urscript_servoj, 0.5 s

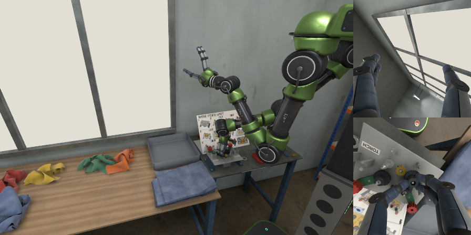R joints -46 30 45 -32 -96 -56, 472 113 123, -1 4 -100, -26 97 4, 12, tips 0 -15 145, 12 15 146, -12 13 146. L joints 12 0 144 1 -56 0, 561 327 739, 77 16 62, 60 13 -79, 126, tips 0 75 145, 12 -74 147, -12 -74 147. Torso joints 838. Base. Camera -204 973 924, 73 -52 -45, -58 -81 -1
servoj([-0.8113, 0.5252, 0.7829, -0.5570, -1.6714, -0.9719]) # right
rq_move(231) # right
set_thumb([0.000, -0.015, 0.145]) # right
set_index([0.012, 0.015, 0.146]) # right
set_middle([-0.012, 0.013, 0.146]) # right
servoj([0.2179, -0.0049, 2.5132, 0.0099, -0.9694, -0.0067]) # left
rq_move(0) # left
set_thumb([0.000, 0.075, 0.145]) # left
set_index([0.012, -0.074, 0.147]) # left
set_middle([-0.012, -0.074, 0.147]) # left
set_torso([0.838])
set_base([0.000, 0.000, 0.0000])

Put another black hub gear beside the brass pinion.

servoj([-0.8123, 0.5521, 0.6941, -0.5537, -1.6186, -0.9396]) # right
rq_move(255) # right
set_thumb([0.000, -0.007, 0.142]) # right
set_index([0.012, 0.006, 0.143]) # right
set_middle([-0.012, 0.007, 0.144]) # right
servoj([0.2181, -0.0058, 2.5140, 0.0102, -0.9688, -0.0069]) # left
set_base([0.000, 0.000, 0.0002])
